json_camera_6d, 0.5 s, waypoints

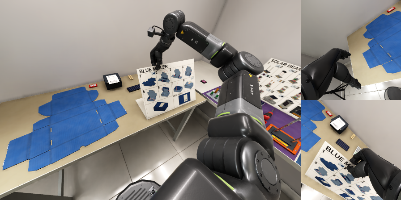R 37 -181 570, 7 84 53, -57 -40 72, 0, tips 16 44 122, 20 56 125, 4 56 124, -12 56 121, -29 58 109. L -568 139 217, -6 72 69, 63 57 -53, 96, tips 15 12 123, 21 -106 124, 4 -106 125, -13 -107 122, -28 -104 102. Base. Head -40 39. Camera 1317, 7 -72 -69
{"right": {"position": [0.037, -0.181, 0.570], "rotation": [-0.820, 0.353, -0.450, -0.567, -0.404, 0.717], "gripper": 0.000, "thumb": [0.016, 0.044, 0.122], "index": [0.020, 0.056, 0.125], "middle": [0.004, 0.056, 0.124], "ring": [-0.012, 0.056, 0.121], "little": [-0.029, 0.058, 0.109]}, "left": {"position": [-0.568, 0.139, 0.217], "rotation": [0.772, -0.406, 0.490, 0.633, 0.567, -0.528], "gripper": 0.096, "thumb": [0.015, 0.012, 0.123], "index": [0.021, -0.106, 0.124], "middle": [0.004, -0.106, 0.125], "ring": [-0.013, -0.107, 0.122], "little": [-0.028, -0.104, 0.102]}, "base": [0.000, 0.000, 0.000], "head": [-0.690, 0.688]}

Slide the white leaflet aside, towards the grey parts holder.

{"right": {"position": [0.107, -0.204, 0.602], "rotation": [-0.820, 0.356, -0.447, -0.571, -0.463, 0.678], "gripper": 0.000, "thumb": [0.017, 0.060, 0.115], "index": [0.020, 0.041, 0.118], "middle": [0.005, 0.053, 0.122], "ring": [-0.013, 0.055, 0.120], "little": [-0.028, 0.055, 0.109]}, "left": {"position": [-0.567, 0.138, 0.217], "rotation": [0.772, -0.405, 0.490, 0.633, 0.566, -0.528], "gripper": 0.096, "thumb": [0.015, 0.012, 0.123], "index": [0.021, -0.106, 0.124], "middle": [0.004, -0.106, 0.125], "ring": [-0.013, -0.107, 0.122], "little": [-0.028, -0.104, 0.102]}, "base": [0.000, 0.000, 0.000], "head": [-0.689, 0.688]}
